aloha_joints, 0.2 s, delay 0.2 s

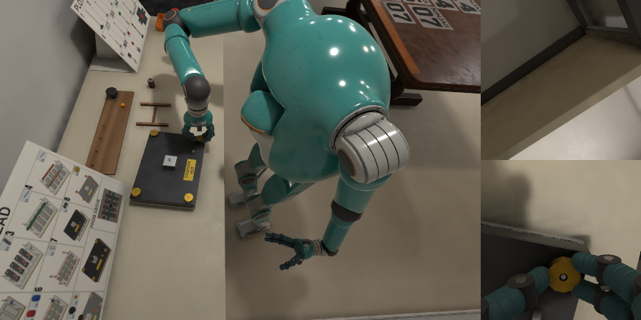R joints 65 45 -69 130 -115 95 102, 293 -95 823, 0 0 -100, -99 12 0, 15, tips 0 -16 145, 12 16 146, -12 15 146. L joints -11 4 36 25 -42 104 -107, 102 323 610, 97 -19 14, 7 81 58, 126, tips 0 75 145, 12 -74 147, -12 -74 147. Torso joints 470. Base. Camera 380 392 1544, -24 -44 -86, -95 30 12
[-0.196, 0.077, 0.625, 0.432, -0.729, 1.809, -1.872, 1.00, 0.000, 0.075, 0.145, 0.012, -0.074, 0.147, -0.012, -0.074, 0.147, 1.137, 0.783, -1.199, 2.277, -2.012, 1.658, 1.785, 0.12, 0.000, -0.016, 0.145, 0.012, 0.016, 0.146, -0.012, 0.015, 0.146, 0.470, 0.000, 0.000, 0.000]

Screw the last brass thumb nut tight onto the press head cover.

[-0.197, 0.077, 0.625, 0.433, -0.729, 1.808, -1.872, 1.00, 0.000, 0.075, 0.145, 0.012, -0.074, 0.147, -0.012, -0.074, 0.147, 1.018, 0.737, -1.074, 2.274, -2.055, 1.774, 2.538, 0.00, 0.000, 0.011, 0.130, 0.012, -0.004, 0.137, -0.012, -0.005, 0.137, 0.470, 0.000, 0.000, 0.000]
